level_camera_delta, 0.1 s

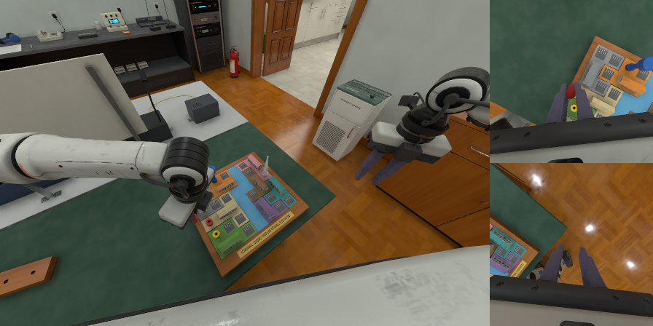R 357 395 268, 0 100 0, 92 0 -39, 34. L -149 441 176, -24 97 7, 34 2 94, 16. Base. Camera 1342, 0 77 63, 100 0 0

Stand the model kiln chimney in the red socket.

R500500500500500500500 L531507510501501499485 B500500500
